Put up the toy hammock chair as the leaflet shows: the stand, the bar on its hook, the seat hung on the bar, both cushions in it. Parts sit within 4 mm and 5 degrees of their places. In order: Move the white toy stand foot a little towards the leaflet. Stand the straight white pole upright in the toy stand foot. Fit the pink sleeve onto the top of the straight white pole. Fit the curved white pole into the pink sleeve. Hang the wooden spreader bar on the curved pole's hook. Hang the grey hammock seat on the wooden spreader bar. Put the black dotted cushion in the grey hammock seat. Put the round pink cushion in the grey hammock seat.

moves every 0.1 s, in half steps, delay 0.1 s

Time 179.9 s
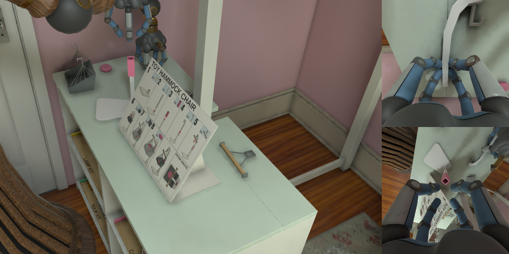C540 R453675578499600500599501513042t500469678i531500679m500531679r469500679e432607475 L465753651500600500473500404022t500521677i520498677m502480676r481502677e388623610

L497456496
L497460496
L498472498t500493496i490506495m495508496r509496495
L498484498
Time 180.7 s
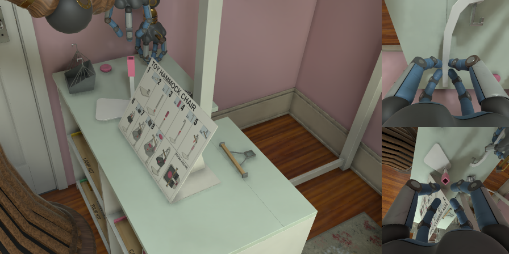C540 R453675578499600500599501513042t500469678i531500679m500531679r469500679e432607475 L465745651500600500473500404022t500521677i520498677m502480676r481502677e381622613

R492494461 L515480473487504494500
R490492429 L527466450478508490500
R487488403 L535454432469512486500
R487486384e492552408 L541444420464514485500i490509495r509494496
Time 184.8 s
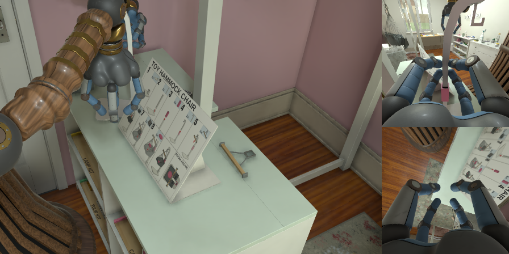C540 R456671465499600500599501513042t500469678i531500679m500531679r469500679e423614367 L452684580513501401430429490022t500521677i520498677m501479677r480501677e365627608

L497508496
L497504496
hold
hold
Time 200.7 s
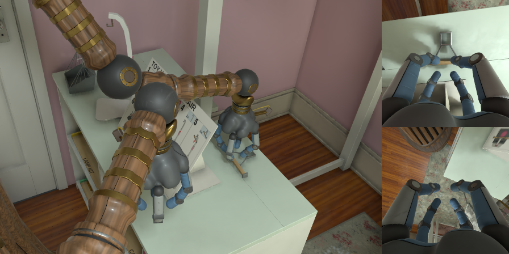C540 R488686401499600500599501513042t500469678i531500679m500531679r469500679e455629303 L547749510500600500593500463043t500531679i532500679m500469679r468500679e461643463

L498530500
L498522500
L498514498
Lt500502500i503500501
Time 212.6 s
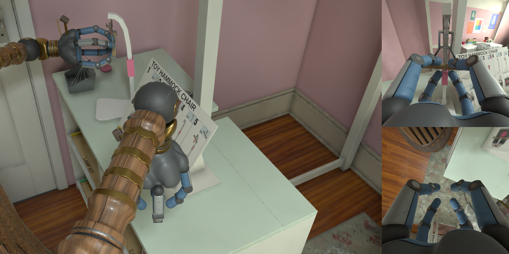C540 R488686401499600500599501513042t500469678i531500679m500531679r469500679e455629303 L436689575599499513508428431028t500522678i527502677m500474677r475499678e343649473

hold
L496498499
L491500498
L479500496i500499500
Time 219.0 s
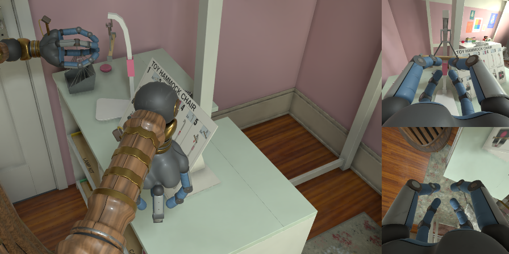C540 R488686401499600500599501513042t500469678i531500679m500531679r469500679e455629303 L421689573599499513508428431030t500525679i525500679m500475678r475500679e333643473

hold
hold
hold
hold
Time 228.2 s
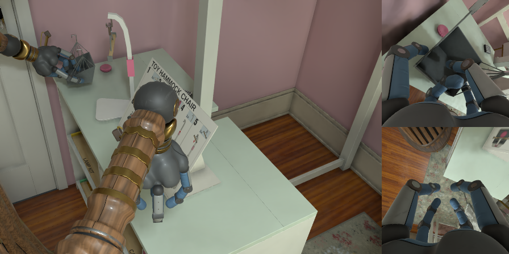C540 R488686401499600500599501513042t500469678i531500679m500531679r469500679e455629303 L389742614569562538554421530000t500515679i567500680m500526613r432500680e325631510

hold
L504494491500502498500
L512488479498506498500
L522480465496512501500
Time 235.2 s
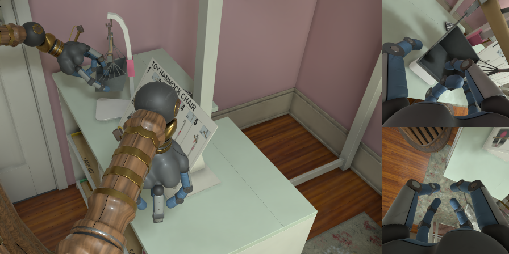C540 R488686401499600500599501513042t500469678i531500679m500531679r469500679e455629303 L424715572573566520564425517000t500511675i584501679m500526613r415500679e316628481

L448452486500500500500t500497497e468464470
L455460487e486482458
L469472490t500498498e500498461
L483484495t500498498e504504477
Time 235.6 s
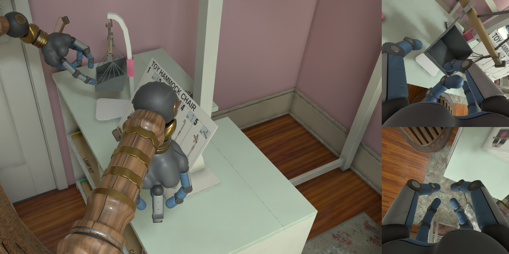C540 R488686401499600500599501513042t500469678i531500679m500531679r469500679e455628303 L414706570572566520564425517000t500508672i584501679m500526613r415500679e312623473

L494494499t500499499
hold
hold
hold
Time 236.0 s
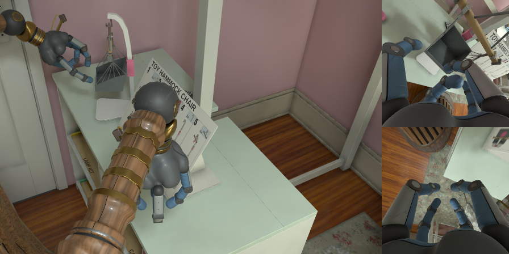C540 R488686401499600500599501513042t500469678i531500679m500531679r469500679e455629303 L414706570573566520564425517000t500506670i584501679m500526613r415500679e312624472

hold
Lt500510503i487499501r514500501
Li486499501
Lt500510502i486500500r514500500
Lt500510502i486500499r513500499
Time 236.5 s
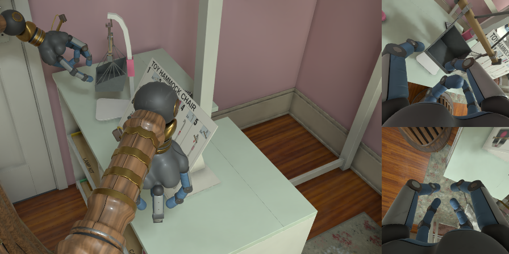C540 R488686401499600500599501513042t500469678i531500679m500531679r469500679e455629303 L414706570573566520564425517000t500515673i573500680m500526613r427500680e312624472

Lt500510502i487500499r512500500
Lt500510501i489500499r511500500
Lt500513502i494500500
Lt500515503
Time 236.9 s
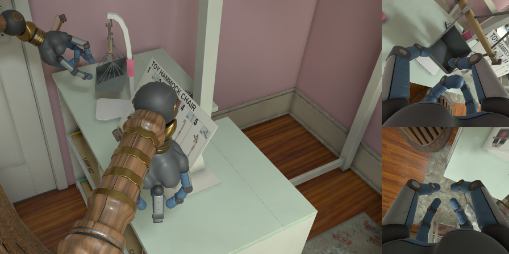C540 R488686401499600500599501513042t500469678i531500679m500531679r469500679e455629303 L414706570573566520564425517000t500526675i560500679m500526613r439500679e312624472

Lt500516503
Lt500515502
hold
hold
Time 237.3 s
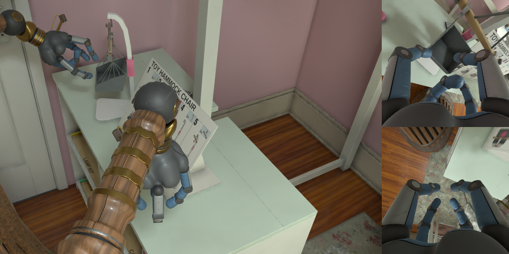C540 R488686401499600500599501513042t500469678i531500679m500531679r469500679e455629303 L414706570573566520564425517001t500547679i558500679m500526613r442500679e312624472

L494488509502496502500
L488472521507494503500
L483452536511490504500e517516472
L480438553516486507500e524524469
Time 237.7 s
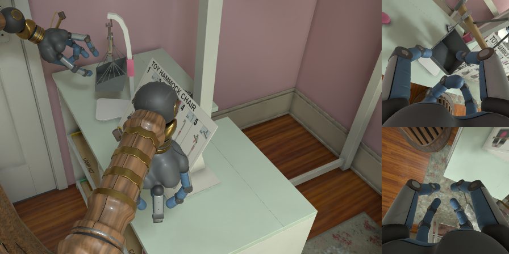C540 R488686401499600500599501513042t500469678i531500679m500531679r469500679e455629303 L413703572571566523564425516004t500550679i558500679m500526613r442500679e311623471

L485426566520484508500
L490420573522482508500e510510500
L501420579521478504500e514516511
L512424581523476502500e520524518
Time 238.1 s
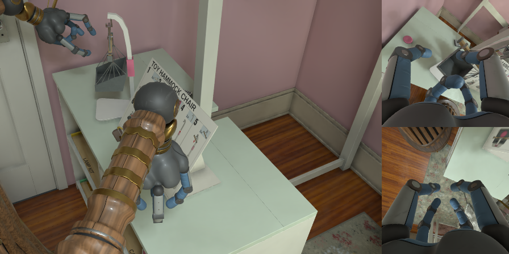C540 R488686401499600500599501513042t500469678i531500679m500531679r469500679e455629303 L409687586564566540567427514004t500550679i558500679m500526613r442500679e315627468

L526428582522476500500e536538526
L539432582522476498500e566562524
L548440578520474498500e596582520
L555448573518474497500
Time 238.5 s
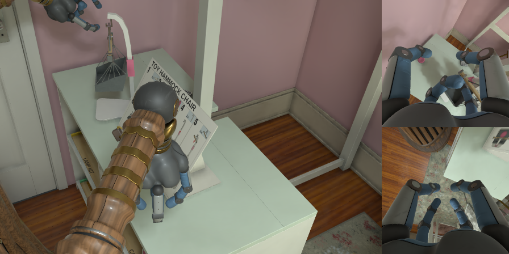C540 R488686401499600500599501513042t500469678i531500679m500531679r469500679e455628303 L414671605555558560564425514004t500550679i558500679m500526613r442500679e323635473

L562458567513474495500
L565466561509474496500
L572476553505476497500e640564529
L576486542502478498500e639550532
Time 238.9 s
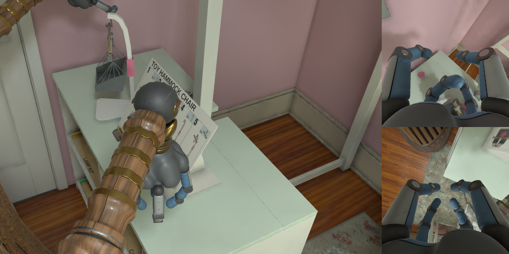C540 R488686401499600500599501513042t500469678i531500679m500531679r469500679e455629303 L427662621544551574559422518004t500550679i558500679m500526613r442500679e350653479

L580496533498480498500e646542526
L582510521490484502500e647530524
L579522507483488505500
L576528495479492508500
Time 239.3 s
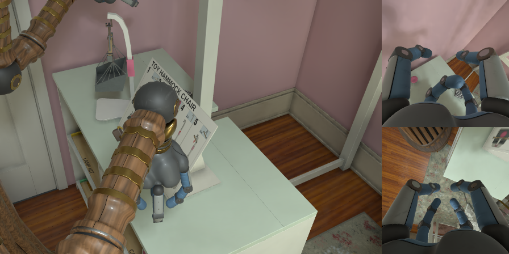C540 R488686401499600500599501514042t500469678i531500679m500531679r469500679e455628303 L445662629532554577556423531004t500550679i558500679m500526613r442500679e388663486

L571534488476496511500
L566538481472500512500e649490509
L565544477468502512500
L568550472462504516500
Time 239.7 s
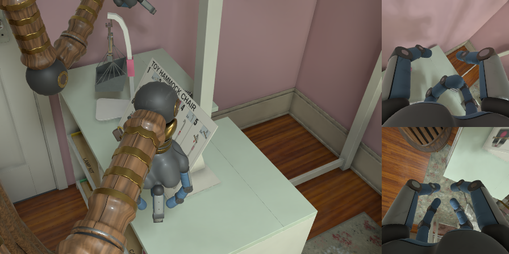C540 R488686401499600500599501513042t500469678i531500679m500531679r469500679e455629303 L460671626526571566560435546004t500550679i558500679m500526613r442500679e418661489

L570554472458506516500
L572564472456504517500
L574574471456502517500
L570582472458500516500
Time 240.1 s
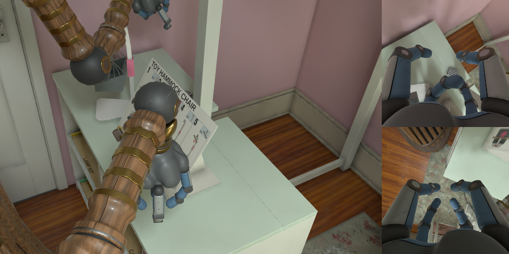C540 R488686401499600500599501513042t500469678i531500679m500531679r469500679e455629303 L476686620518590540569459560004t500550679i558500679m500526613r442500679e445652496

L562588473464498513500
L554592473470496512500
L545596471475494509500
L539600470483492505500
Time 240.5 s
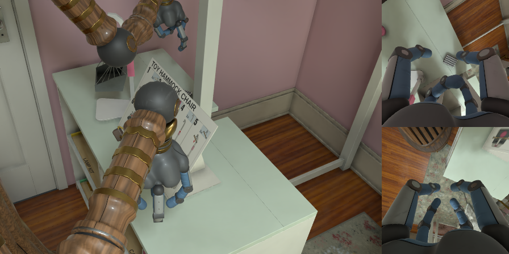C540 R488686401499600500599501514042t500469678i531500679m500531679r469500679e455629303 L490707613508599514570484569004t500550679i558500679m500526613r442500679e456643504

L535600469487492505500
L528596468491492504500
L523586471495494503500
L514562477496496503500
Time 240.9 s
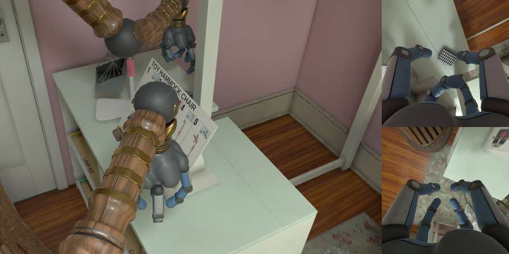C540 R488686401499600500599501513042t500469678i531500679m500531679r469500679e455629303 L497727607504600505567494574004t500550679i558500679m500526613r442500679e458641507

L509536484498498500500
L503514493
L498502498
hold
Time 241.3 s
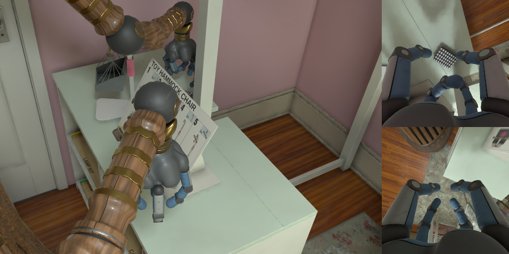C540 R488686401499600500599501513042t500469678i531500679m500531679r469500679e455629303 L499737604502600503566497575004t500550679i558500679m500526613r442500679e458640509

hold
L499508494
L498520492
L498532492
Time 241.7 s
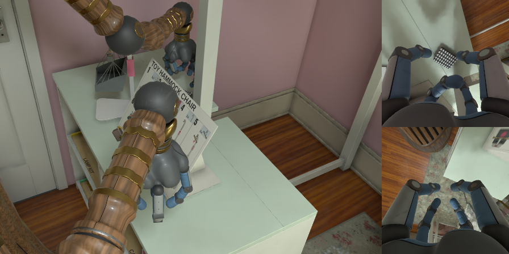C540 R488686401499600500599501513042t500469678i531500679m500531679r469500679e455629303 L499738604502600503566496575004t500550679i558500679m500526613r442500679e458641509

L500538492500502498500
L500536492
L499532496
L498532498
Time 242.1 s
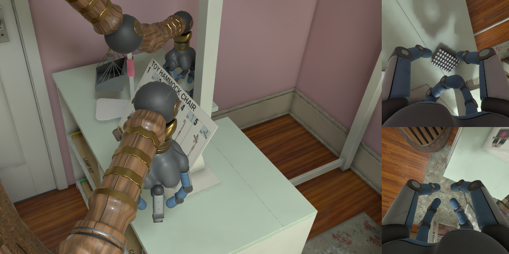C540 R488686401499600500599501513042t500469678i531500679m500531679r469500679e455629303 L499746603503600502566497575004t500550679i558500679m500526613r442500679e457640511

L500530498
L500522498
L500514498
hold
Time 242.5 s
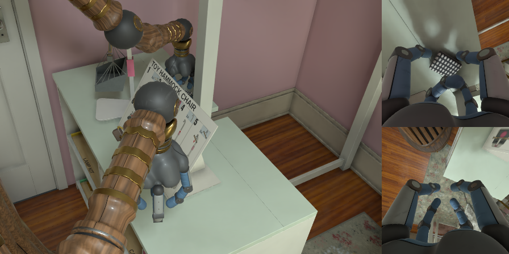C540 R488686401499600500599501513042t500469678i531500679m500531679r469500679e455629303 L500753603503600502566497575004t500550679i558500679m500526613r442500679e456639515

hold
hold
L497498496
hold
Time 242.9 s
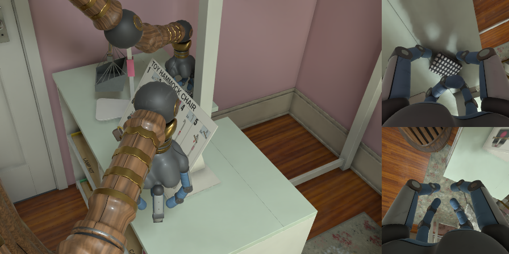C540 R488686401499600500599501513042t500469678i531500679m500531679r469500679e455629303 L500754603503600502566496575004t500550679i558500679m500526613r442500679e456639516

hold
Li495500501r505500501
hold
Li495500500r505500500
Li494500500r506500500
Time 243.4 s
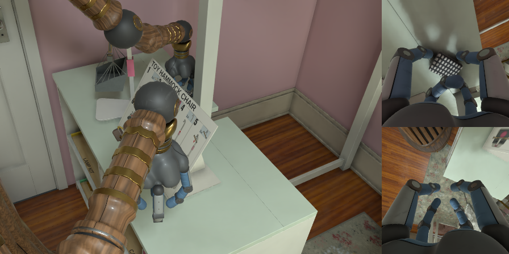C540 R488686401499600500599501513042t500469678i531500679m500531679r469500679e455629303 L500754603503600502566496575004t500550679i553500680m500526613r447500680e456639516

Li494500500r506500500
Li494500500r506500500
Li494500499r506500499
Li494500499r506500499
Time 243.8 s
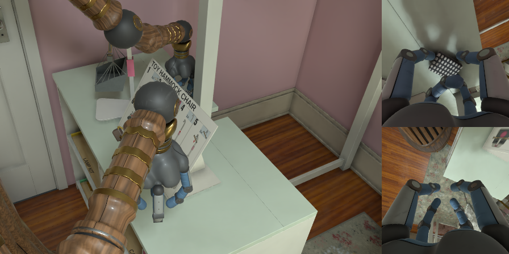C540 R488686401499600500599501513042t500469678i531500679m500531679r469500679e455629303 L500754603503600502566496575004t500549679i547500680m500526613r453500680e456639516

Li493500499r507501499
Li493500498r508501498
Li492500498r508501498
Li491500497r509501497
L498496498r509500497
L498488498
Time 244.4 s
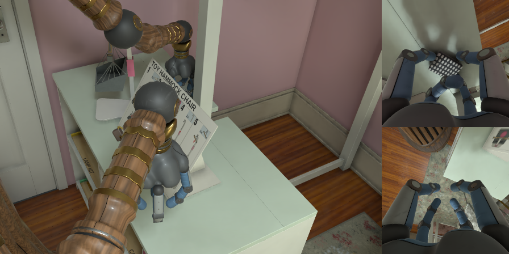C540 R488686401499600500599501513042t500469678i531500679m500531679r469500679e455629303 L500754603503600502566496575004t500549679i546500680m500526613r454501680e456639516

L498476498
L500464498
L499456496500502500500
L497462496
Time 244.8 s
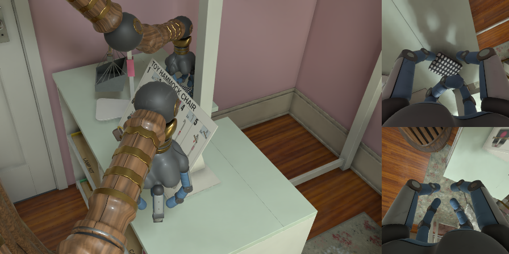C540 R488686401499600500599501513042t500469678i531500679m500531679r469500679e455629303 L500747603503600503567496575004t500549679i546500680m500526613r454500680e457640511

L496474499
L498486498
hold
hold
